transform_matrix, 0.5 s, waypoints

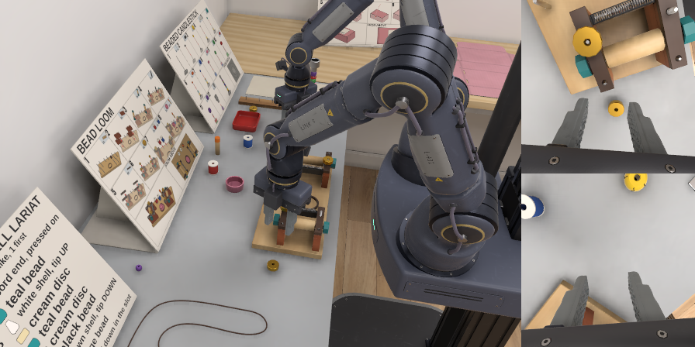R 409 -259 93, 0 0 -100, -73 -69 0, 42. L 388 151 99, 0 -1 -100, -91 42 0, 42. Base. Camera 325 891 813, 11 -78 -62, -98 -18 4
right matrix: 0.687 -0.727 -0.003 0.409 -0.727 -0.687 -0.001 -0.259 -0.001 0.002 -1.000 0.093; gripper: 0.042
left matrix: -0.419 -0.908 0.001 0.388 -0.908 0.419 -0.006 0.151 0.005 -0.003 -1.000 0.099; gripper: 0.042
base: 0.000 0.000 0.000

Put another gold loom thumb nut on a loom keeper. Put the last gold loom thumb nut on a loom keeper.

right matrix: 0.961 0.275 -0.003 0.482 0.275 -0.961 0.001 -0.355 -0.002 -0.002 -1.000 0.069
left matrix: 0.443 -0.897 0.005 0.390 -0.897 -0.443 -0.006 0.191 0.007 -0.002 -1.000 0.058
